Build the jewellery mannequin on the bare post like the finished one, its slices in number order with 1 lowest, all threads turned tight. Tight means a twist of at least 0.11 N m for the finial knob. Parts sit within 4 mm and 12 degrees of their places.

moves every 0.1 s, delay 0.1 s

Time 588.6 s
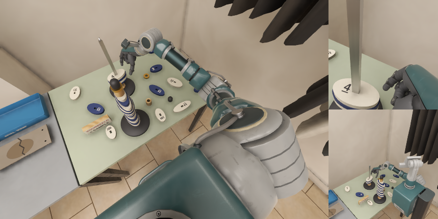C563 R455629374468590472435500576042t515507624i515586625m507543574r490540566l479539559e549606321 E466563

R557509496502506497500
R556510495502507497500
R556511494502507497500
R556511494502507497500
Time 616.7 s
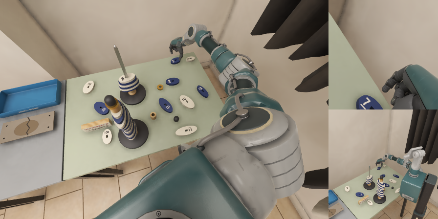C563 R519651420500600500432500573036t515511624i515582625m507543574r490540566l479540560e563590327 E466563

hold
hold
R499499498
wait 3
R499499497
hold
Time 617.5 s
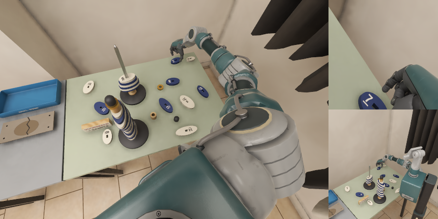C563 R519653420500600500432500573036t515511624i515582625m507543574r490540566l479540560e564591327 E466563

hold
R500498499
hold
R500503500
R500512503
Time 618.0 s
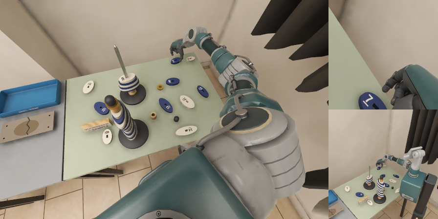C563 R519653420500600500432500573036t515511624i515582625m507543574r490540566l479540560e563591327 E466563

R500518504t500505500i500495500
R499517502
R500511499i500495500
R501505498t500504500i500495500
